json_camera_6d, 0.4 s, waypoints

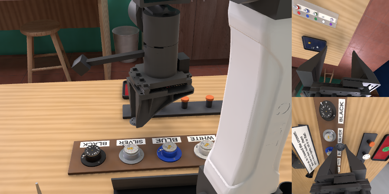R -17 38 547, 0 84 54, -32 -51 80, 28. L -530 -5 529, 1 82 57, -98 11 -15, 75. Camera 1194, -1 -84 -54
{"right": {"position": [-0.017, 0.038, 0.547], "rotation": [-0.947, 0.177, -0.269, -0.322, -0.511, 0.797], "gripper": 0.028}, "left": {"position": [-0.530, -0.005, 0.529], "rotation": [0.189, 0.555, -0.810, -0.982, 0.111, -0.153], "gripper": 0.075}}

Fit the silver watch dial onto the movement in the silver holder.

{"right": {"position": [-0.013, 0.063, 0.520], "rotation": [-0.994, 0.064, -0.093, -0.113, -0.537, 0.836], "gripper": 0.026}, "left": {"position": [-0.530, -0.005, 0.529], "rotation": [0.189, 0.555, -0.810, -0.982, 0.111, -0.152], "gripper": 0.075}}
